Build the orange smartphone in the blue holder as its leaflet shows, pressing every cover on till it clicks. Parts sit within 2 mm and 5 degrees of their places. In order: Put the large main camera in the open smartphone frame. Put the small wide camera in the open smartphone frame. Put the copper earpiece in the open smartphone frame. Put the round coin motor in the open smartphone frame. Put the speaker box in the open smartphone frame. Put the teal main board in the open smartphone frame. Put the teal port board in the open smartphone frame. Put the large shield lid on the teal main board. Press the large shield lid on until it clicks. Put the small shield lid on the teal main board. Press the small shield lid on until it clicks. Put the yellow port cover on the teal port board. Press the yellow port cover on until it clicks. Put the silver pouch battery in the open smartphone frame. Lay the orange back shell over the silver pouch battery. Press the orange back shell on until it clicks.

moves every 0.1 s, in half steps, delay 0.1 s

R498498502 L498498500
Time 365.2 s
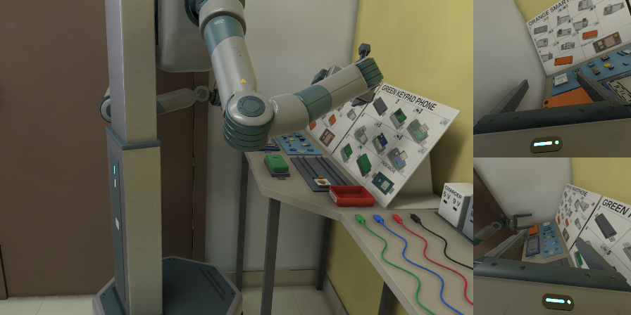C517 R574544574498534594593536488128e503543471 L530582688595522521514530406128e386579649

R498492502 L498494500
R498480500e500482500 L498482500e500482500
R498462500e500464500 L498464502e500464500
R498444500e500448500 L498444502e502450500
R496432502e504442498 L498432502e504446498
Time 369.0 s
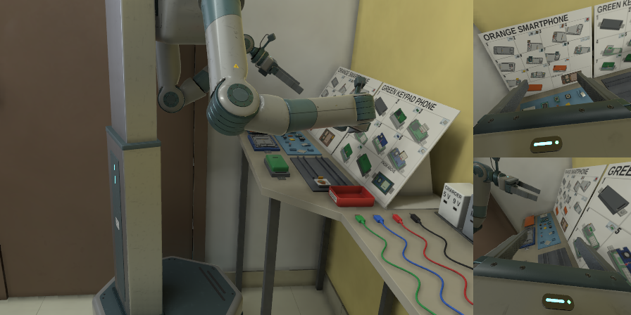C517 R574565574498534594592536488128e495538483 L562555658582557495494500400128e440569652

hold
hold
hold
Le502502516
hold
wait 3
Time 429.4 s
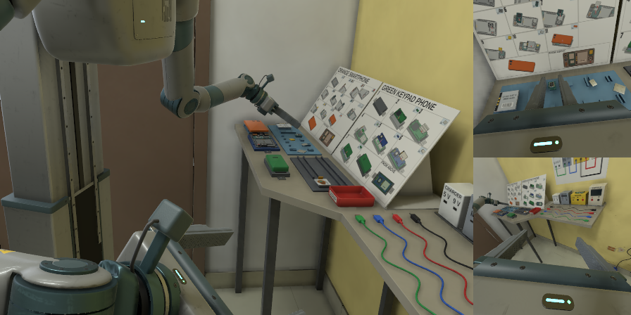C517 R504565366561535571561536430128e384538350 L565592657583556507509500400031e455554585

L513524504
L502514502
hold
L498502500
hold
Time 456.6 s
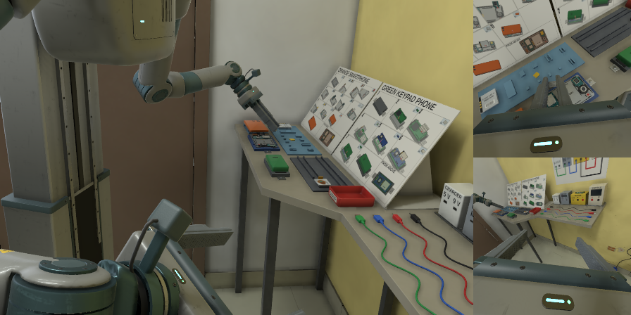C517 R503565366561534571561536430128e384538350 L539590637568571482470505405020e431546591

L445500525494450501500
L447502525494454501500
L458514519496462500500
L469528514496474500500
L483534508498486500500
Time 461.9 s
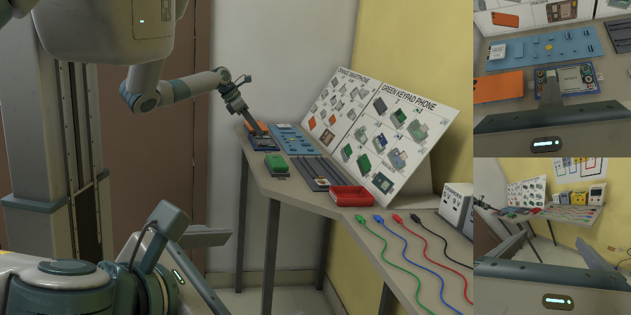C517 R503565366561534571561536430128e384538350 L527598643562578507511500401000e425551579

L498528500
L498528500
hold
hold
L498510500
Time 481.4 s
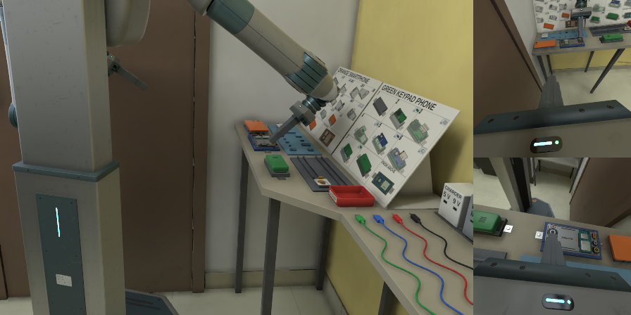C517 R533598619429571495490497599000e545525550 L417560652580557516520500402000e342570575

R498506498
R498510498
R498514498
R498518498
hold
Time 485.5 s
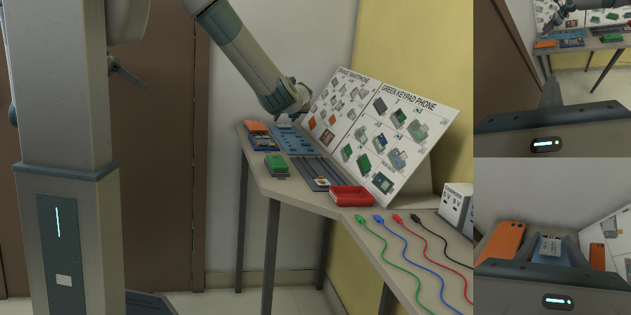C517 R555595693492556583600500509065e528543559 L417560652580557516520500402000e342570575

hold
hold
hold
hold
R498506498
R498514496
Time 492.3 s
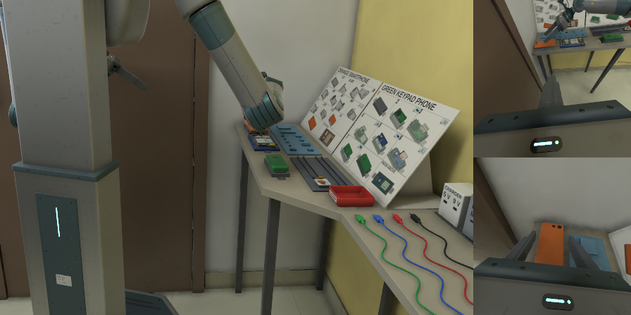C517 R525591684489559580599501513084e517552546 L417560652580557516520500402000e342570575

R497510504
hold
hold
R498500498
hold
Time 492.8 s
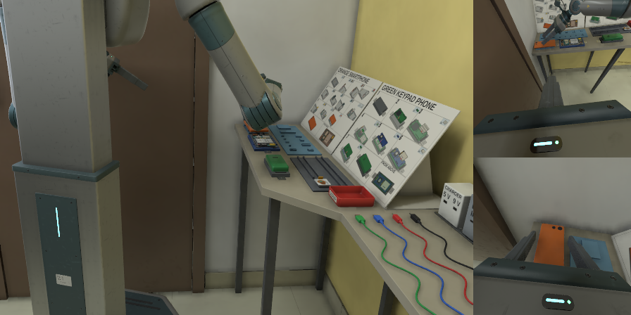C517 R524593686489559580599501513084e517553548 L417560652580557516520500402000e342570575

hold
hold
R498510498
R500524496
R500530496502502500500
R500524496
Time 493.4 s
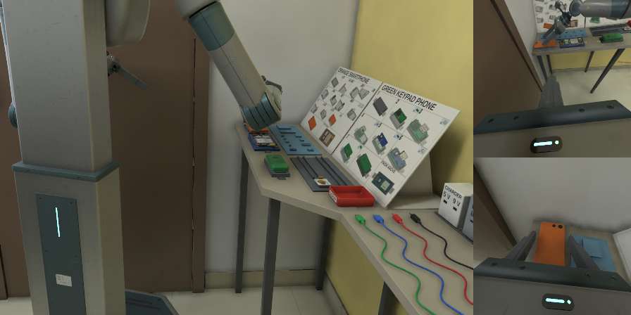C517 R524596686489559580599501513084e516553548 L417560652580557516520500402000e342570575

R498514498
R498504498
hold
hold
R498498498500500500490
hold
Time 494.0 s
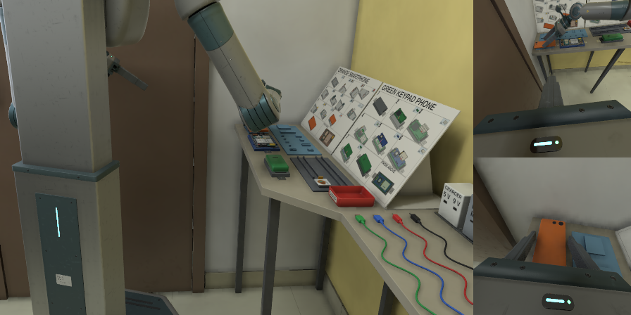C517 R524599686490558581599500512084e515554548 L417560652580557516520500402000e342570575

hold
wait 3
R498478498
R498456496
R501432480
R502424455
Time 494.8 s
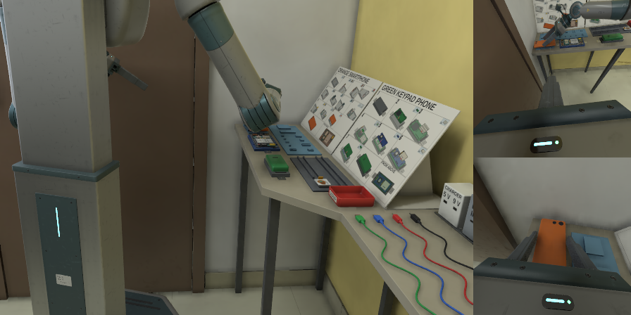C517 R524596685490558581599501512077e515553548 L417560652580557516520500402000e342570575

R506440419
R508466388
R510486370500502500500
R511494362
R511498360
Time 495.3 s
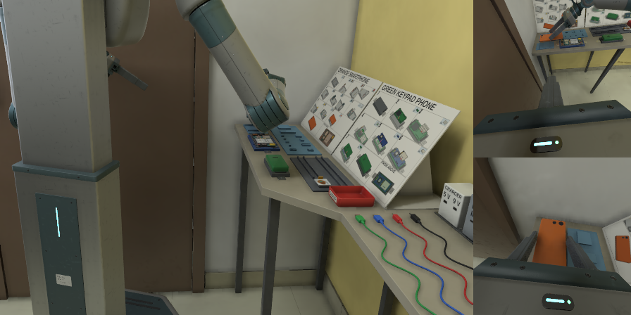C517 R526586669490559580599500512077e519549531 L417560652580557516520500402000e342570575

R511498360500502500500
R511498360
R511498360500502500500
R511500360e500418375
R510506368500502500500e500416387
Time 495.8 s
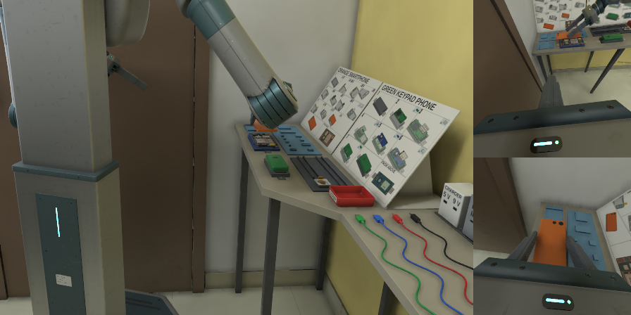C517 R528586640491559580599500510077e519538503 L417560652580557516520500402000e342570575

R508526402e503436425
R505546441e501466464
R503548475e503490492
R499538490e502500502
R498522496e500502504
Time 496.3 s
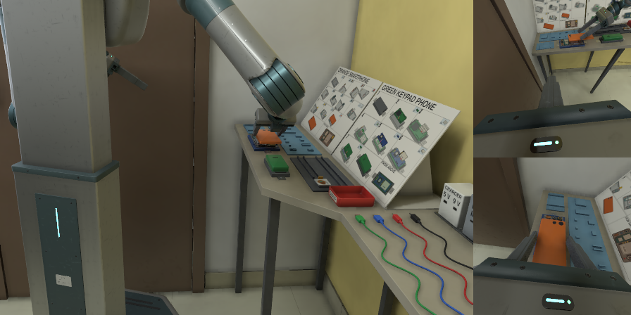C517 R530592622492559581600501510077e519527488 L417560652580557516520500402000e342570575

Re500502502
hold
hold
hold
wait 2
R495498521
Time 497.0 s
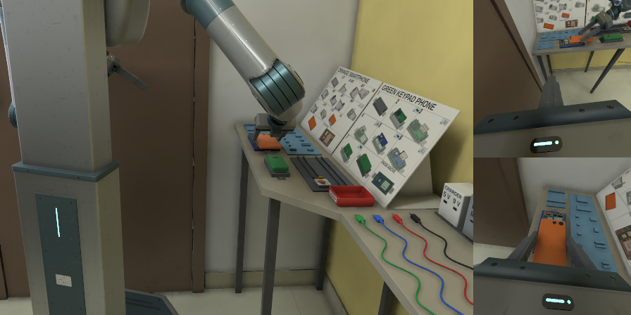C517 R530595622492559581600500510077e519527489 L417560652580557516520500402000e342570575

R493500543
R490502566
R491504574502502500500
R492506565
R494510547
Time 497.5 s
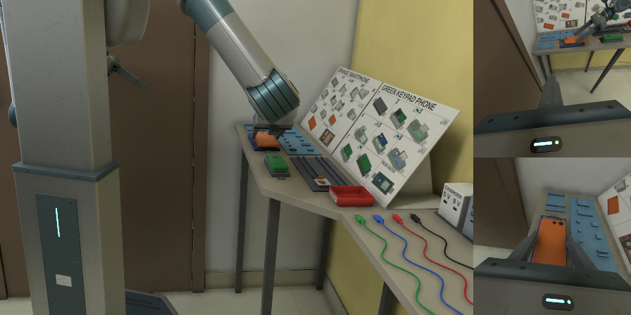C517 R529596630492558581600501509077e518534496 L417560652580557516520500402000e342570575

R495510525
R495510509
hold
R498502500500500500504
hold
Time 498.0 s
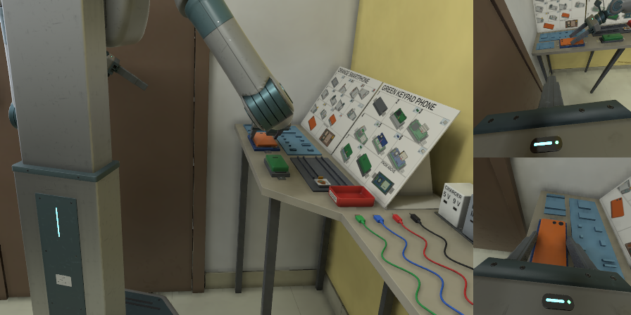C517 R528598637493558581600500509077e516539501 L417560652580557516520500402000e342570575

hold
hold
hold
R498484498
R498474498
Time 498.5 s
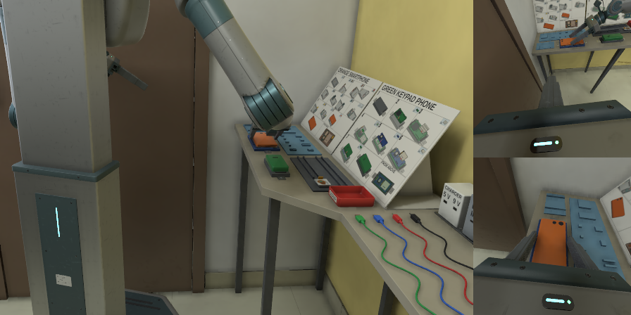C517 R529598637493558581600501509081e516539501 L417560652580557516520500402000e342570575

hold
R498488496
R498496496
hold
hold
R498498498500500498460
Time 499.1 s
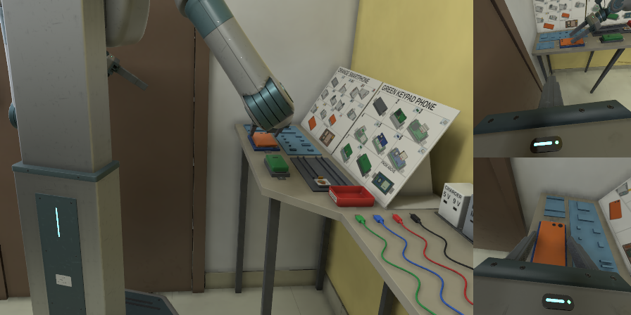C517 R529596636493558581600501509081e516539501 L417560652580557516520500402000e342570575

R498498498500500498460
R498498500500500500460
hold
hold
R498498498
R498498498500500500460
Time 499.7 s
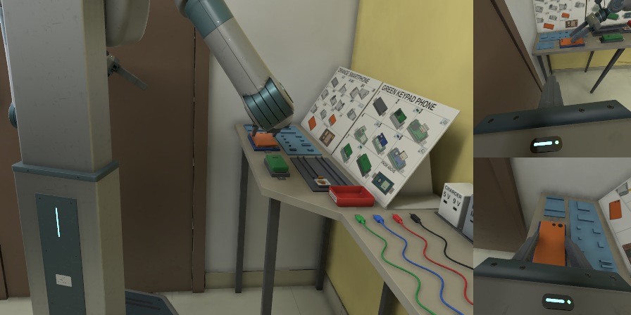C517 R529596637493558581600500509051e516539501 L417560652580557516520500402000e342570575

R498498498500500500460
hold
R498496498
R498498498
R498504498
R498510498
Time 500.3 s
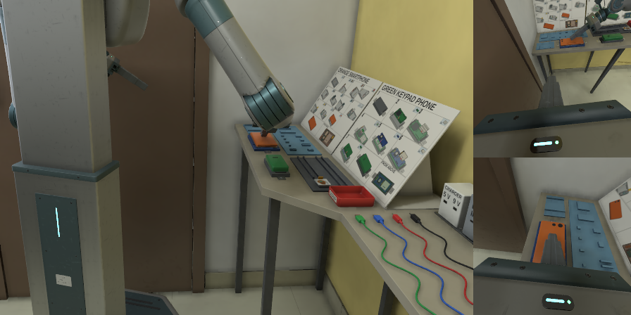C517 R529596637493558581600501509000e516539501 L417560652580557516520500402000e342570575

hold
hold
hold
R498510498
R498516498
R498524496
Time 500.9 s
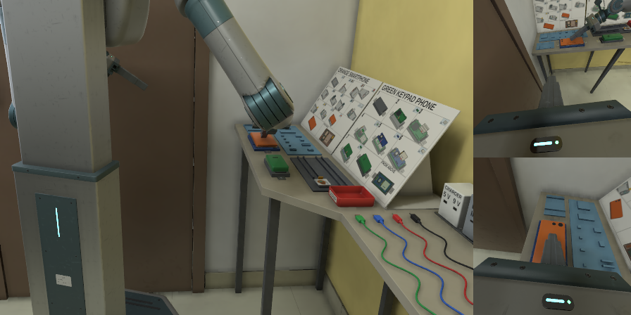C517 R529597637493558581600500509000e516539501 L417560652580557516520500402000e342570575

R497530494
hold
hold
R497528494
hold
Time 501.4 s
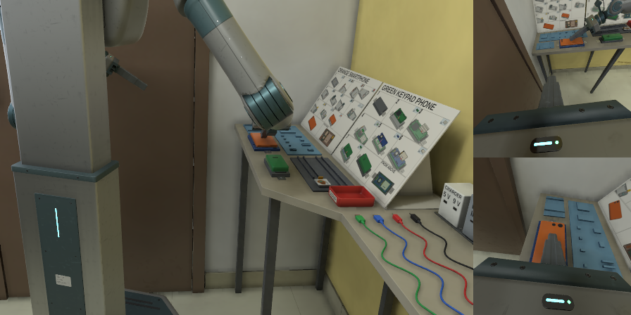C517 R529597637493556583600500509000e517539501 L416560652580557516520500402000e342570575

hold
R497512494
R497494494
R497472494
R495446495496500499540
R486416484498500498540e503478473
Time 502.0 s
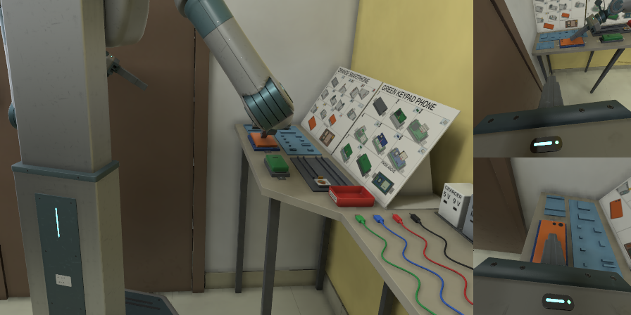C517 R528597636492558581600501509000e516539501 L417560652580557516520500402000e342570575

R471400465500500498540
R457398449500500500540
R453408443500500500540
R457426449500500500520
R467446462
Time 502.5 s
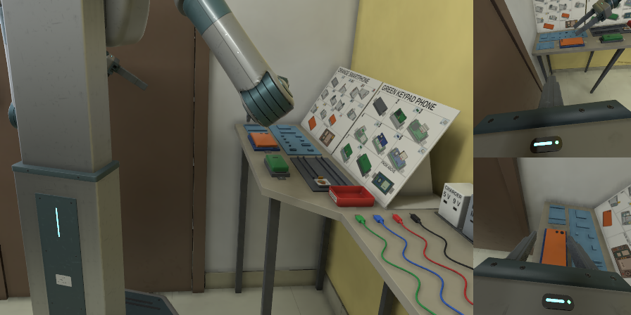C517 R523579630493558581600500509080e514534492 L417560652580557516520500402000e342570575

R479468476
hold
hold
hold
hold
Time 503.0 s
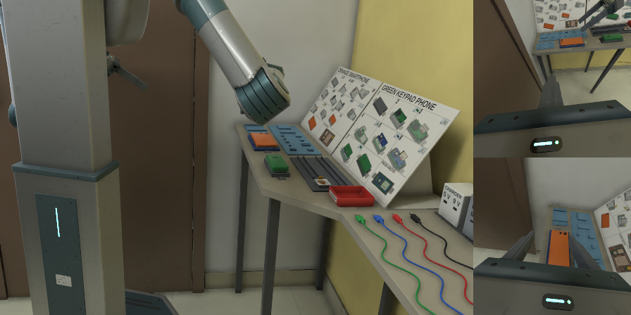C517 R519572625493559581600500508089e511532487 L417560652580557516520500402000e342570575

L498498498500500500540
L498498498500500500540
L498498498500500500540
L498500498500500500540
L498500498500500500534
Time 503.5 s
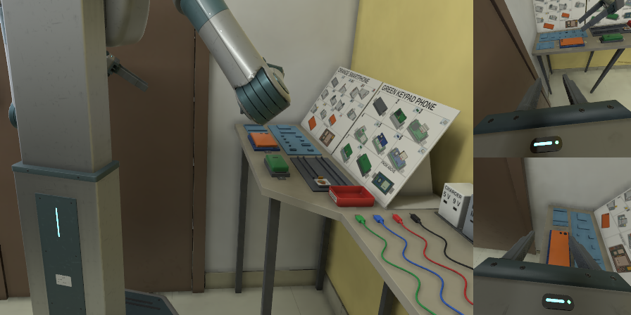C517 R519572625493558581600500509089e511532487 L417559652580557516520500402070e342570575

hold
hold
hold
hold
hold
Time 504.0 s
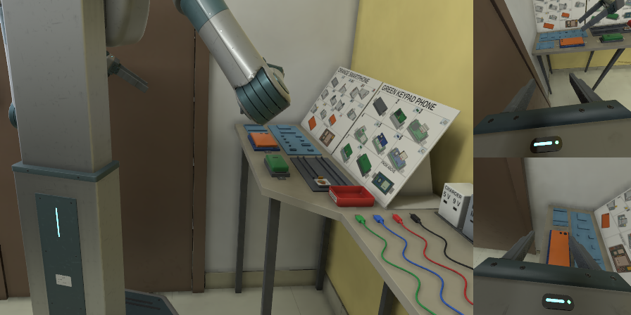C517 R519572625493558581600500509089e511532487 L417560652580558516520500402090e342570575

hold
hold
hold
hold
hold
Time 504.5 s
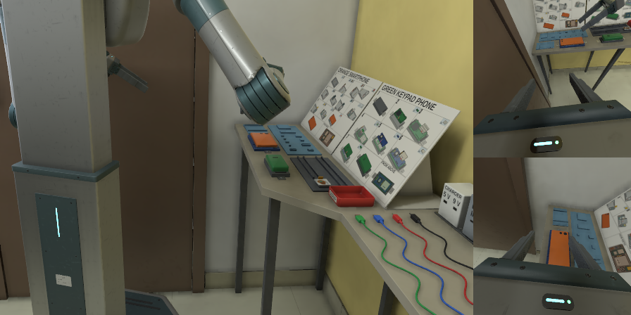C517 R519572625493558581600500509089e511532487 L417560652580558516520500402090e342570575

done
